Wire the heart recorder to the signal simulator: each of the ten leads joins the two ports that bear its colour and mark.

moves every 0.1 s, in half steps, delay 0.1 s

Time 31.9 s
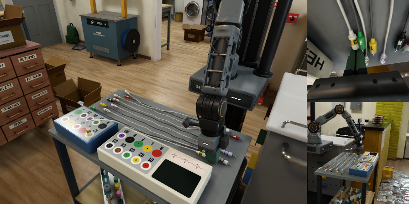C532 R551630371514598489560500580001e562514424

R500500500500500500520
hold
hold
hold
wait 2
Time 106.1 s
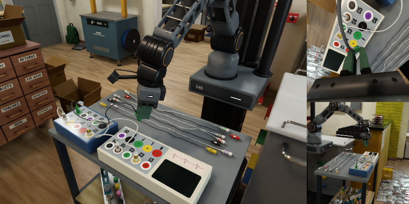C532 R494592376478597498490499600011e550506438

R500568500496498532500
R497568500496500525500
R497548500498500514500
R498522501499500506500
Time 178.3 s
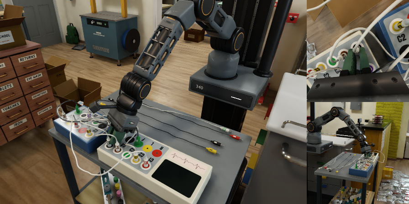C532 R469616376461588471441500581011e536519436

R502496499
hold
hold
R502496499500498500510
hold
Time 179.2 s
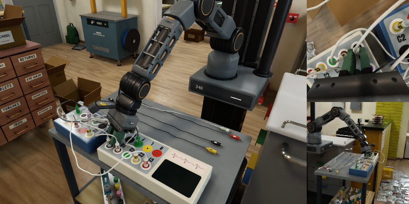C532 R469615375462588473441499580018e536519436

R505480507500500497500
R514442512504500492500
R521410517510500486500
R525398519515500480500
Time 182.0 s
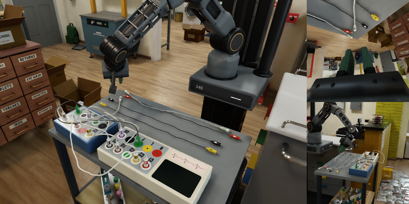C532 R463595446486582556403500475021e532509454

R488520552520468508500
R488522550520468511500
R488526550520468511500
R488526550518468512500
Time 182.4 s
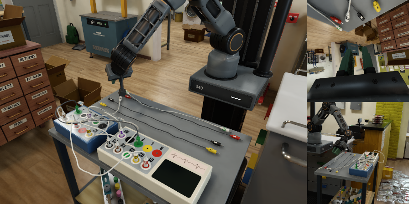C532 R460599456470573561410500456021e533507457

R489528547516468513500
R491532543518468515500
R491540540518468515500
R491546536515466514500
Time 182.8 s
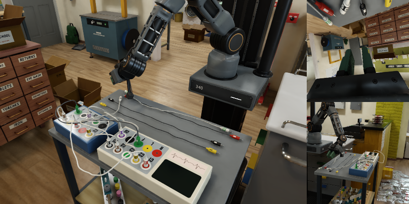C532 R458606468446559560425500433021e530508459

R492554527512468514500
R497566517508472511500
R499558508506482508500
R500528503501492504500
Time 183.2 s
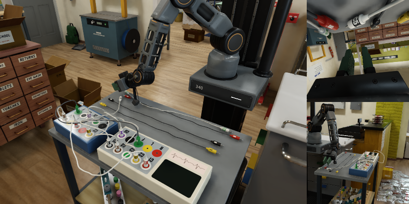C532 R457618474429549550442500418021e523516461

hold
hold
hold
R500500497502516499500
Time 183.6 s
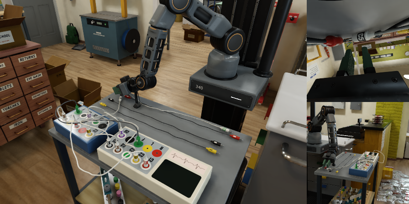C532 R457622475426547548445499416021e521519461

R505498494502530499500
R508500490500536500500
R509500491501538502500
R509500491500538500500
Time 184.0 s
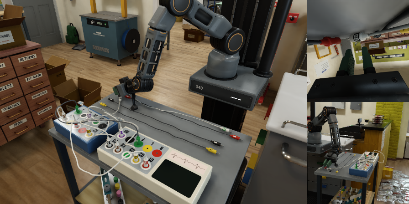C532 R457622474434547558434500425021e521521457

R508500490500538500500
R508500490500536500500
R508502490500536500500
R508500490500538500500
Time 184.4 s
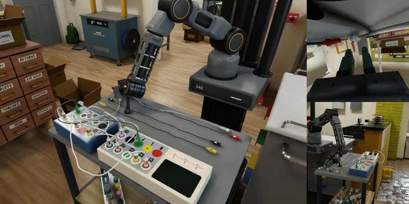C532 R459622472455547576414500449021e520525453

R510500490500538500500
R510500490500536500500
R508500490500536500500
R508500490500536500500
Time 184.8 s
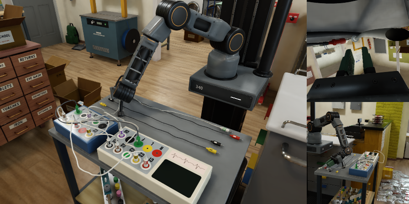C532 R461622469478547586403500475021e518531450

R508500490500534500500
R505500494500522500500
hold
hold
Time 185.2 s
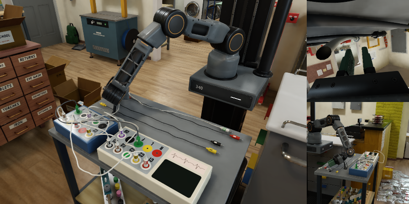C532 R463622467498547588400500498021e516537450

R497508502
R493518505
R495520503
R498518501
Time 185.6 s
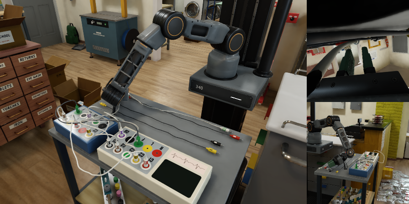C532 R462624468498547588400500498021e516539450

R500514500
R498510501
R500506500
R500502500
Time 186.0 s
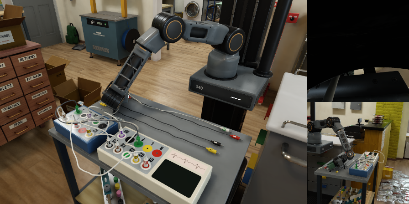C532 R462627468498547588400500498021e515542450

hold
hold
R500500500500500500487
hold
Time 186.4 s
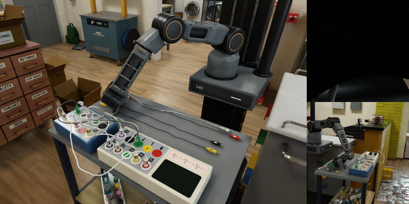C532 R462627468498547588400500498021e515542450

hold
hold
hold
hold
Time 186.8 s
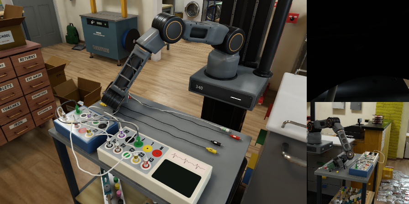C532 R462627468498547588400500498011e515542450

R503482505497500500497
R510450515494500499497
R513422518486502500497
R511410516476504500497
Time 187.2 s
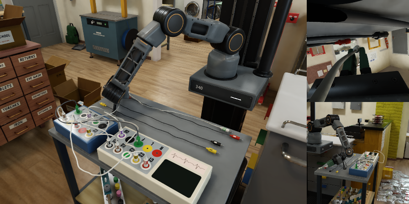C532 R463620470498550587400500498011e516536451

R505406507467504498497
R497408492463504499497
R487416478464504501497
R478426464464504501497
